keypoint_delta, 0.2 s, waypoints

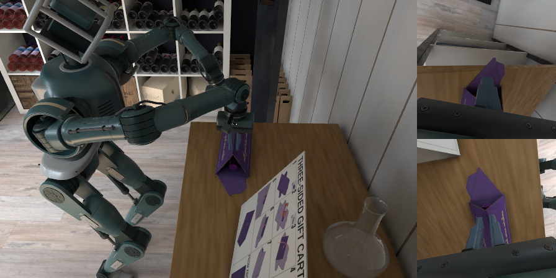R 75 704 810, 1 100 0, -99 1 13, 13. L 76 772 1120, 40 91 -15, 91 -41 -8, 0. Base. Camera 834, -1 64 77, 100 1 0

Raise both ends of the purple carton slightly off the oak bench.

R493508449486499501510499497 L528500512476513511466511514 B500500500
